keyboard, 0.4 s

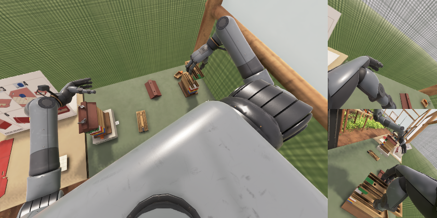R 186 490 481, -2 100 2, -94 -1 -34, 53, tips 17 12 123, 27 81 125, 6 81 125, -13 42 57. L -392 481 357, 80 39 45, 56 -25 -79, 96, tips 17 13 122, 29 -106 123, 6 -107 125, -18 -107 121. Base. Camera 693, 0 91 42, 100 0 0

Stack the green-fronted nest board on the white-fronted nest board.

R> f10 x15
